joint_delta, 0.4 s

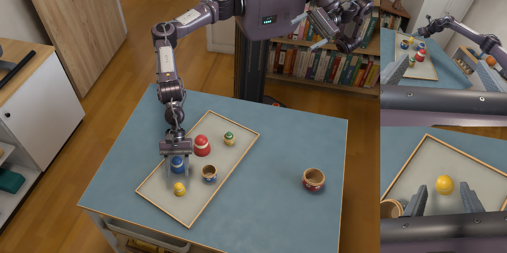R joints 90 68 -95 65 -47 -6 -79, 663 -569 90, 61 -16 -78, -26 -97 0, 52. L joints 22 24 3 144 -72 -1 -76, 365 -6 330, 28 -96 -7, -87 -28 41, 110. Torso joints 659. Base. Camera 1288 -590 1071, -64 9 -76, 23 97 -8

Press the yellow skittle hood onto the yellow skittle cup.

R484471496456519514493500 L500500499499500500499500
